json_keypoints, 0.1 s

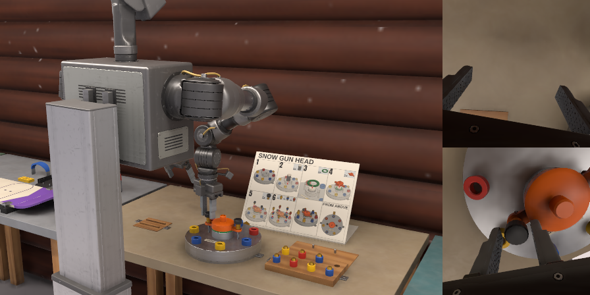R 411 9 116, 0 0 -100, -21 -98 0, 37. L 548 261 174, 47 0 -88, 0 -100 0, 110. Base. Camera -961 -1136 788, 76 60 -23, 62 -79 -1
{"right": {"points": [411.5, 9.7, 235.7, 417.3, 37.4, 115.6, 405.3, -18.8, 115.8]}, "left": {"points": [492.3, 260.3, 280.0, 548.6, 195.6, 173.9, 548.1, 325.5, 174.0]}, "base": [0.0, 0.0, 0.000]}

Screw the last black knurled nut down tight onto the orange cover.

{"right": {"points": [411.2, 9.0, 235.5, 402.6, 35.9, 115.4, 419.8, -18.9, 115.6]}, "left": {"points": [492.2, 260.3, 279.9, 548.5, 195.7, 173.7, 548.1, 325.6, 173.9]}}
